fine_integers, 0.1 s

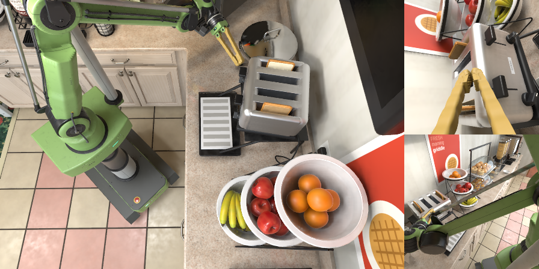R 408 611 1330, 92 -18 -36, -40 -36 -84, 0. Camera 757 53 2175, -26 26 -93, 71 70 0
40776,61147,132975,-17727,13709,-13806,0

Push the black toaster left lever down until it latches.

41517,61842,131489,-17732,13708,-13806,0
